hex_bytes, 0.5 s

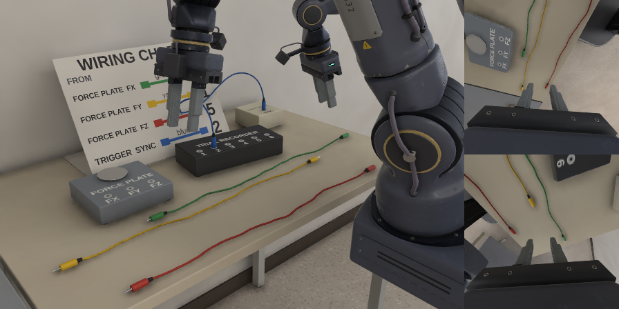R 233 335 1096, 27 96 10, -34 0 94, 34. L -87 266 745, -13 97 -19, 82 0 -57, 34. Base. Camera 488, 0 40 92, 100 1 0

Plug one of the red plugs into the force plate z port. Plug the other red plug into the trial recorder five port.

7F64CD87C6CE46C59EB01569929A9B8D240D9DAB1B800800800
